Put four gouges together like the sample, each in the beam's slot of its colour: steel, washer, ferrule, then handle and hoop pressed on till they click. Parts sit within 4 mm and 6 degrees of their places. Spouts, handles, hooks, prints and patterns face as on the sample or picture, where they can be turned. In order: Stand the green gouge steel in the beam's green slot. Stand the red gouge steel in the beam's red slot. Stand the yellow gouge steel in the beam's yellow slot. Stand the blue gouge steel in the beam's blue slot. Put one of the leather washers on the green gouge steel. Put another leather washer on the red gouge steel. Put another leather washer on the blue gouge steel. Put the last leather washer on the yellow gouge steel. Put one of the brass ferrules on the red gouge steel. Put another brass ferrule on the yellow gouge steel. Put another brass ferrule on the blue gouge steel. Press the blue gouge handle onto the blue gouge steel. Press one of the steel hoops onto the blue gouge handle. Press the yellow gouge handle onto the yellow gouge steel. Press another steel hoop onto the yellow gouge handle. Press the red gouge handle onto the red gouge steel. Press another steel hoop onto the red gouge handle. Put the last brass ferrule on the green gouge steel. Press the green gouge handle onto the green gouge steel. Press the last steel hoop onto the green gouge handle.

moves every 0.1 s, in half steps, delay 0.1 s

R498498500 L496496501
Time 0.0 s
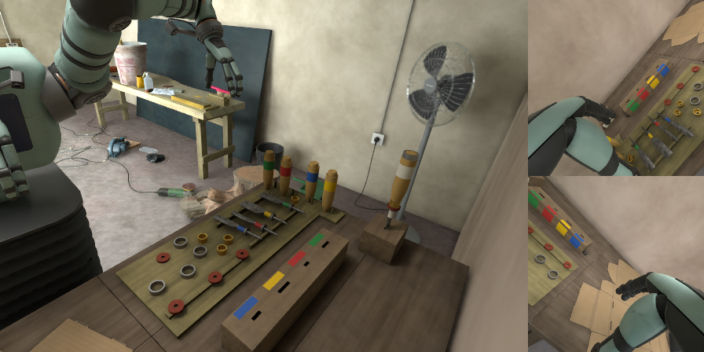C529 R406560350499600500572501431081t513490603i518589604m503590605e360499300 L477541432500600500427500569081t513510603i518411604m503411605e438497383

R496490501e493484505 L496490501
R494474503e480452517 L494474503500500498500e500492500
R494458503500500498500e471428524 L493458505e500482500
R494448503e469422524 L492448503e498476502
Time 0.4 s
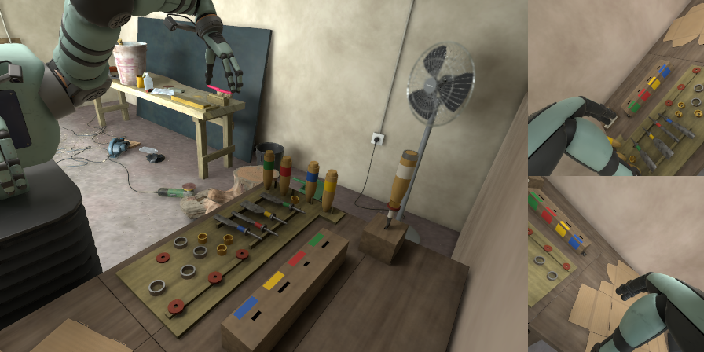C529 R406555350500600500572500431081t513490603i518589604m503590605e356489303 L477536432501600500427500569081t513510603i518411604m503411605e437494384

R494444501e471426522 L496444501e496474501
R498448498e474434520 L500450498e496476501
R501460496e482444517 L501460496e500482498
R501476496e492454515 L501474496e504492497
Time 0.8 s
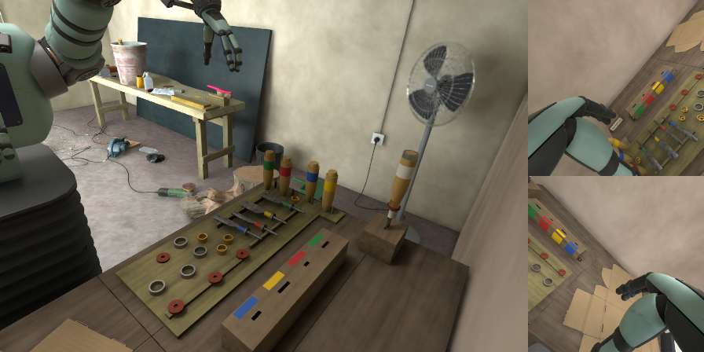C529 R406545351500600500572500431081t513490603i518589604m503590605e351477307 L477526433501600500427501569081t513510603i518411604m503411605e436489385

Re497474510 L502490498500500502500e504504497
hold
hold
R498494498500500500500
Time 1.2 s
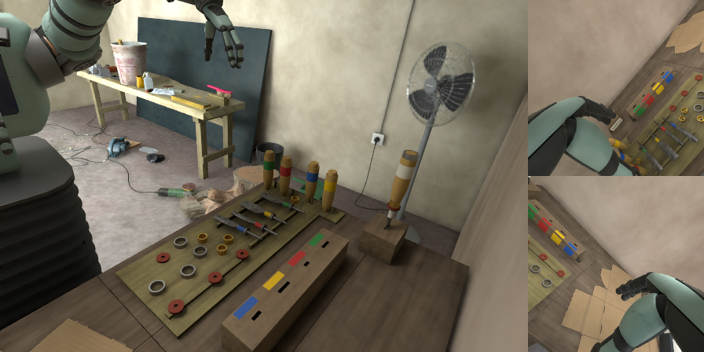C529 R406544350500600500572500431081t513490603i518589604m503590605e350471309 L478525432499600500427499569081t513510603i518411604m503411605e437488384

L494494501500500498500
R496496503 L494494501
R493502509506500503500
R483514523523504507500e500514484
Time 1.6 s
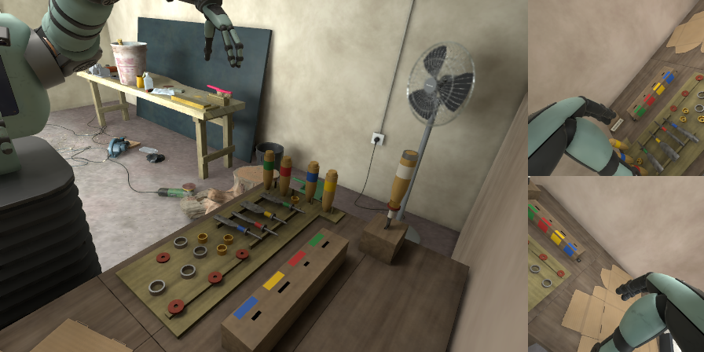C529 R406544350499600501572501431081t513490603i518589604m503590605e350470309 L477525432500600500427500569081t513510603i518411604m503411605e437488384

R472524544544508514500e498526472
R461526568564512521500e498540460
R454518587582520527500e497554450
R450496602599530533500e492564443
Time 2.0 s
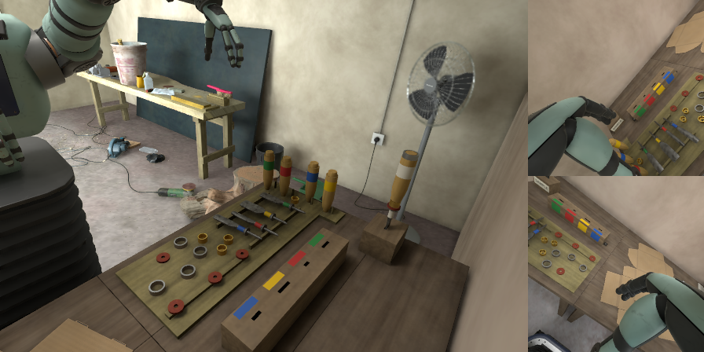C529 R398549366487588546561544435081t513490603i518589604m503590605e350479301 L477525432500600500427500569081t513510603i518411604m503411605e437488384

R454464607608538539500e488572439
R467434597613546543500e482578440
R484410575612552547500e476582443
R504398544606554550500e473580449 Le499504496
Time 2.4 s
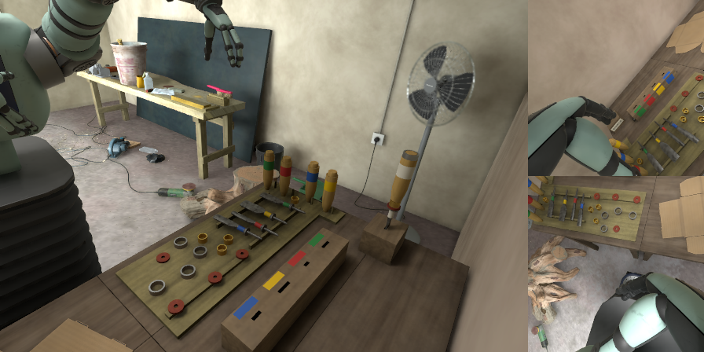C529 R392538387491532594528592472081t513490603i518589604m503590605e348490293 L477525432500600500427500569081t513510603i518411604m503411605e437488384

R518402516596552549500e472576457
R527414494581544543500e473566465
R526436482562534536500e478556475
R518458483540524525500e484536484
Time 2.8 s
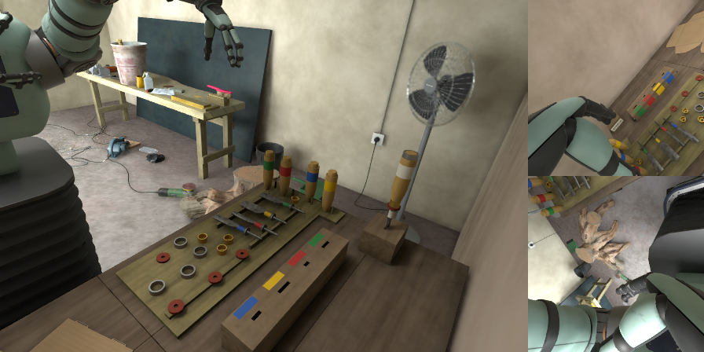C529 R397517389527472592494595531081t513490603i518589604m503590605e343504284 L477524432500600500427500569081t513510603i518411604m503411605e437488384

R509480491522512513500
R502490498508504503500
hold
hold
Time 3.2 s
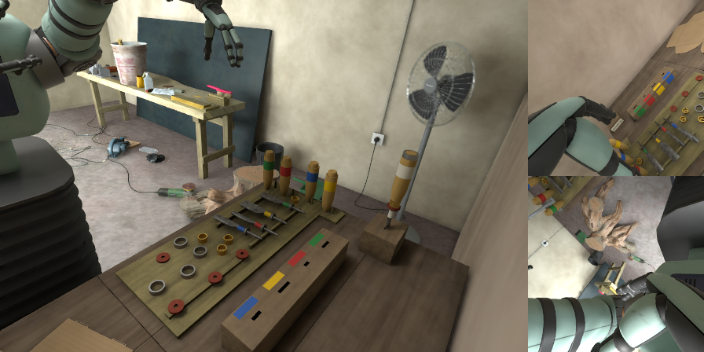C529 R400513387537462585489589545081t513490603i518589604m503590605e341509282 L477525432500600500427500569081t513510603i518411604m503411605e437488384

R498498500500500500500
hold
R498496500
R502492498507504505500
R509482489518512514500
R519472475531520522500
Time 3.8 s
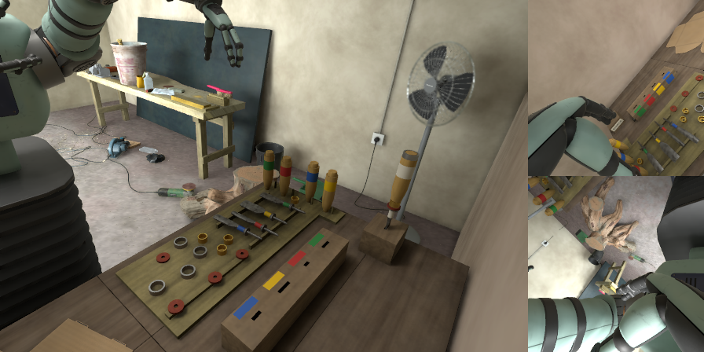C529 R400512386539461584488588546081t513490603i518589604m503590605e340509282 L477525432500600500427500569081t513510603i518411604m503411605e437488384

R529466460543528530500e478530487
R540468440554538541500e470536484
R547476419564544552500e463548483
R552494396573550561500
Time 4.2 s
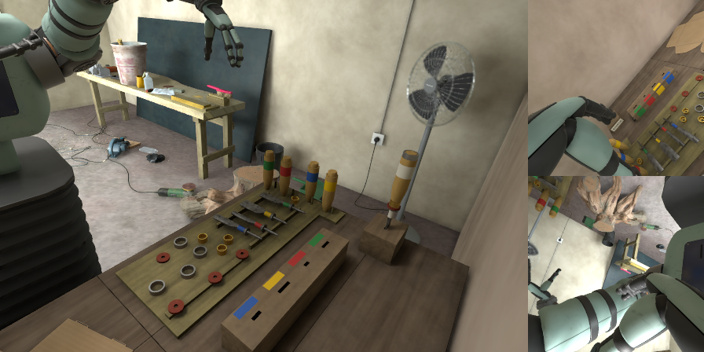C529 R410505374570451553482560578081t513490603i518589604m503590605e334518278 L477525432500600500427500569081t513510603i518411604m503411605e437488384

R552518378578556570500
R542550365581558578500e444558488
R523582362582560584500e440564492
R498612371579558588500e437558497
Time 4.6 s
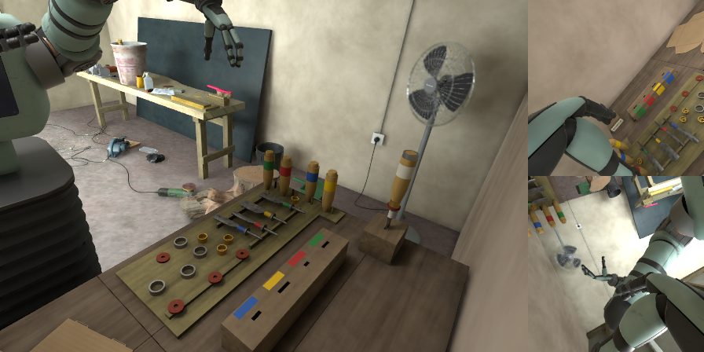C529 R421511348598479502499507600081t513490603i518589604m503590605e325526276 L477525432500600500427500569081t513510603i518411604m503411605e437488384

R472634387577556590500e434552501
R445644409571554589500e436544505
R421642436565548588500e436536507
R406628461558540585500e441530508
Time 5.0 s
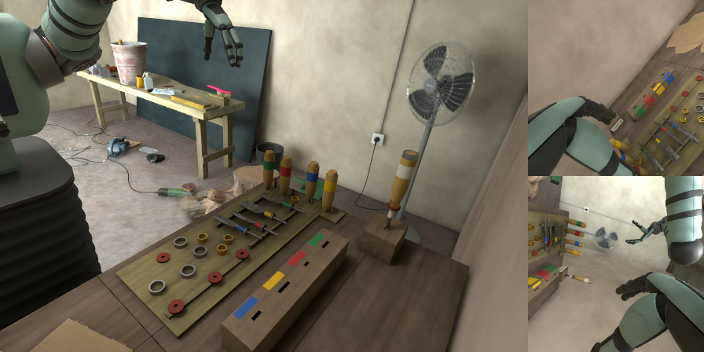C529 R416542322580553471550469581081t513490603i518589604m503590605e310537276 L477524432500600500427500569081t513510603i518411604m503411605e437488384

R398608480549534578500e449524511
R398588496540528571500e457516510
R408566505533520560500e465510509
R422544509527514547500e471508508
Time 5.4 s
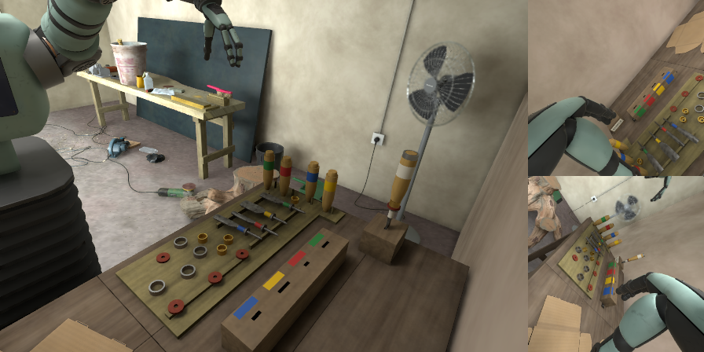C529 R393568317529595486583483553081t513490603i518589604m503590605e298543278 L477524432500600500427500569081t513510603i518411604m503411605e437488384

R441528510519510536500e480506505
R463514507511506523500e492502503
R484504504503502510500
hold
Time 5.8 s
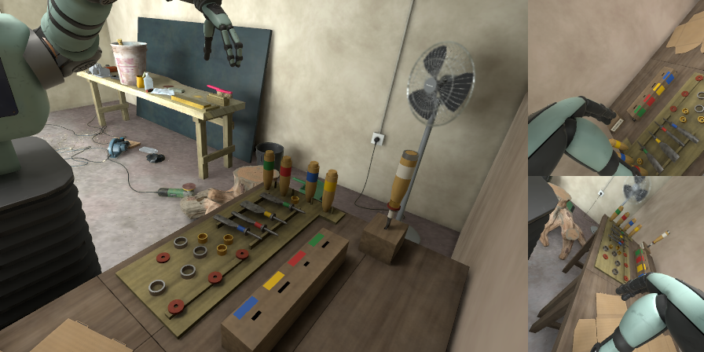C529 R379576319501600500589499545081t513490603i518589604m503590605e292544279 L477524432500600500427500569081t513510603i518411604m503411605e437488384

hold
hold
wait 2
R498494502
hold
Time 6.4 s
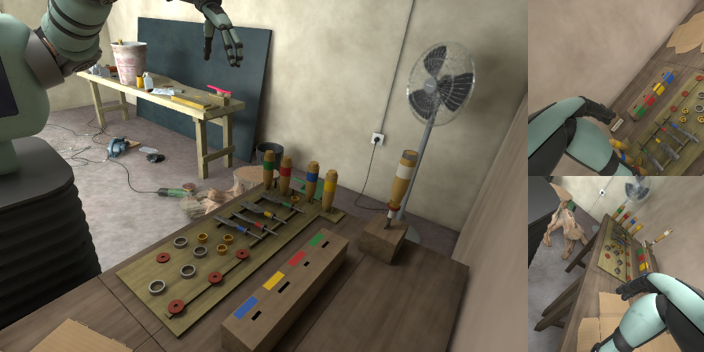C529 R379576319500600500589500545081t513490603i518589604m503590605e292544279 L477524432500600500427500569081t513510603i518411604m503411605e437488384

hold
hold
B501503500
B502510501
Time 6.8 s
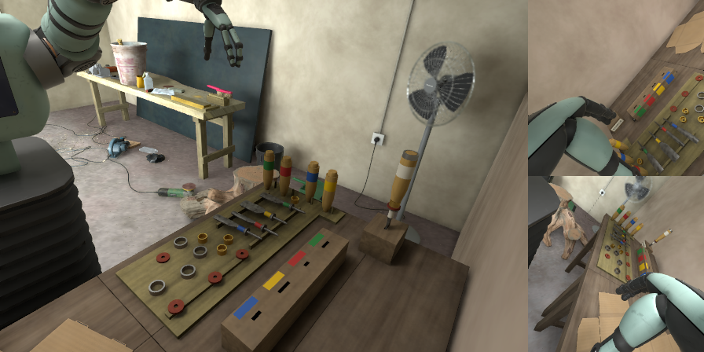C529 R378576319500600500589500545081t513490603i518589604m503590605e292544279 L477524432500600500427500569081t513510603i518411604m503411605e437488384

B504519502
B507527502
B509536503
B510543504
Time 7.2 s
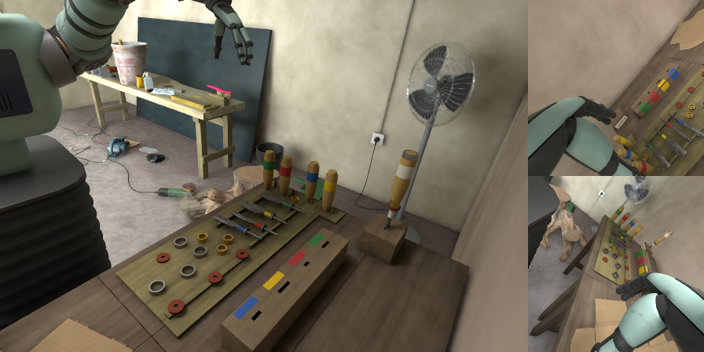C529 R389576325500600500589500545081t513490603i518589604m503590605e304544285 L487524439500600500427500568081t513510603i518411604m503411605e447488392

B512550505
R499496504 B513555505
B514560505
B515563506
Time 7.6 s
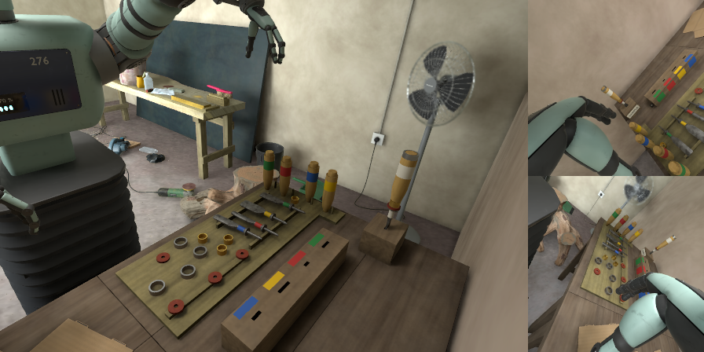C529 R411576340500600500588500547081t513490603i518589604m503590605e326544298 L507524455500600500426500567081t513510603i518411604m503411605e468488407

B516566506
L503500504 B516567506
B516567506
B515565506
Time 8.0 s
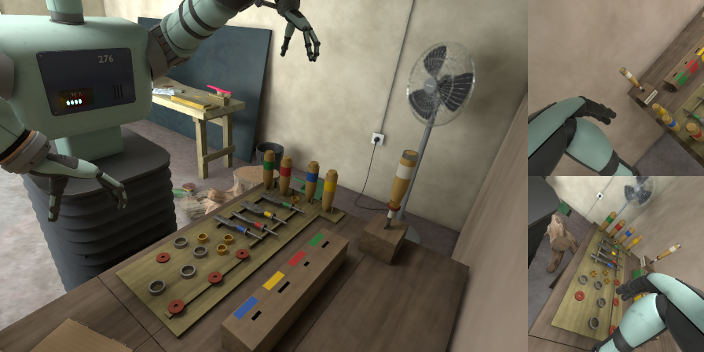C529 R438576358500600500588500548081t513490603i518589604m503590605e353544314 L531525475500600500425500566081t513510603i518411604m503411605e493488425

B515563506
B514559505
B513554504
B511548504
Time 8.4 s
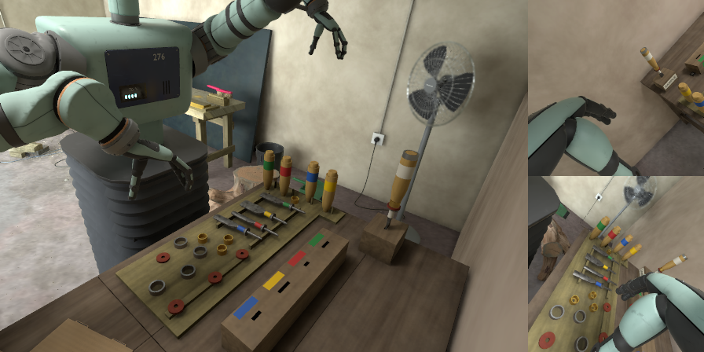C529 R461576375500600500587500550081t513490603i518589604m503590605e377544330 L553525493500600500424500565081t513510603i518411604m503411605e515488443

B510541504
B508533503
B506526502
B504517502
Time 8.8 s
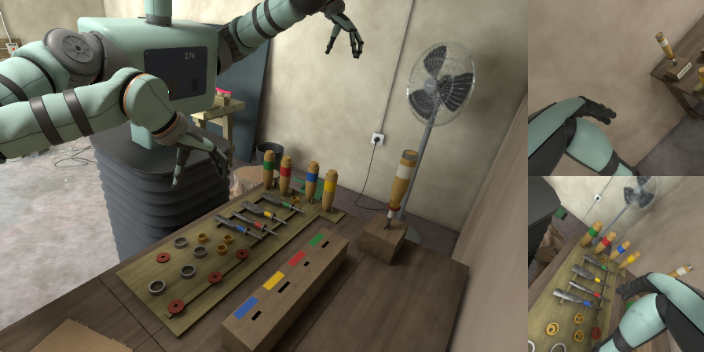C529 R473576384500600500586500550081t513490603i518589604m503590605e388544337 L565525503500600500423500564081t513510603i518411604m503411605e525488451

B502508501
hold
hold
hold
